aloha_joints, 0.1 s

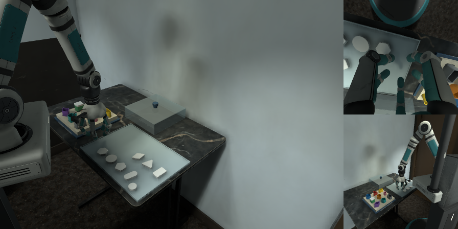R joints -43 25 135 1 21 -31, 326 249 837, 0 1 -100, 31 95 0, 56, tips 0 -36 146, 34 -11 146, 21 30 146, -21 29 147, -34 -12 146. Torso joints 681. Base. Camera 255 -662 1455, 37 77 -51, 91 -41 4
[-0.745, 0.429, 2.350, 0.023, 0.360, -0.536, 0.35, 0.000, -0.036, 0.146, 0.034, -0.011, 0.146, 0.021, 0.030, 0.146, -0.021, 0.029, 0.147, -0.034, -0.012, 0.146, 0.681, 0.000, 0.000, 0.000]

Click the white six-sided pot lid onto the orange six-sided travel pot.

[-0.650, 0.433, 2.406, -0.003, 0.305, -0.614, 0.36, 0.000, -0.035, 0.146, 0.033, -0.011, 0.146, 0.022, 0.030, 0.146, -0.021, 0.028, 0.146, -0.034, -0.011, 0.146, 0.681, 0.000, 0.000, -0.001]
